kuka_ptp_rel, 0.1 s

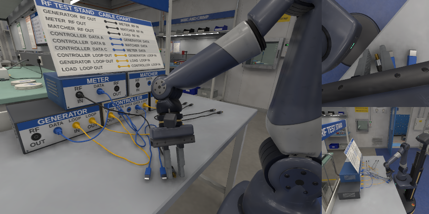R joints -19 13 112 21 73 -137, 275 152 25, -36 23 -90, 55 83 0, 22. Torso joints 377. Base. Camera 87 426 319, 63 -71 -33, -74 -67 2

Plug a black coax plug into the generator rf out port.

PTP_REL {A1 0.16, A2 0.36, A3 0.02, A4 -0.18, A5 -0.44, A6 -0.20}
GRIP(24.5)
